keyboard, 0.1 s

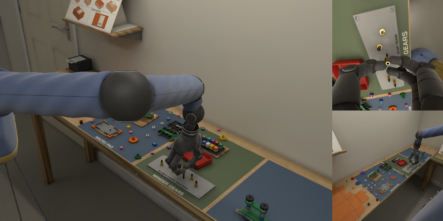R 73 853 1064, -11 99 6, -86 -6 -50, 0, tips 0 -13 158, 15 11 160, -15 8 159. Base. Camera 1699, 1 49 87, 100 -1 0

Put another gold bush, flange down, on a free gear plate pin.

> f2 x1
